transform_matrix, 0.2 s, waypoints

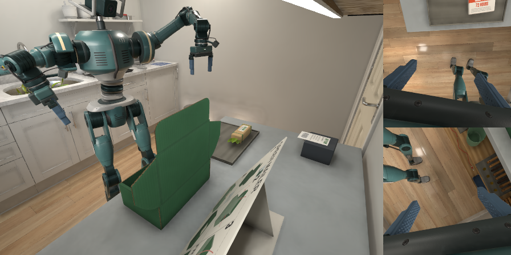R 422 -315 231, 2 31 -95, 100 -2 2, 110. L 438 340 311, 0 0 -100, 0 -100 0, 110. Base. Camera 1250 -369 517, -70 55 -45, 62 78 -1
right matrix: 0.009 1.000 0.022 0.422 0.951 -0.016 0.308 -0.315 0.308 0.018 -0.951 0.231; gripper: 0.110
left matrix: 1.000 0.001 0.002 0.438 0.001 -1.000 -0.001 0.340 0.002 0.001 -1.000 0.311; gripper: 0.110
base: 0.000 0.000 0.000

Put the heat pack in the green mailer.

right matrix: 0.011 1.000 0.029 0.423 0.951 -0.020 0.308 -0.316 0.308 0.024 -0.951 0.230
left matrix: 1.000 0.001 0.001 0.439 0.001 -1.000 0.000 0.338 0.001 0.000 -1.000 0.311
base: 0.049 -0.035 0.048
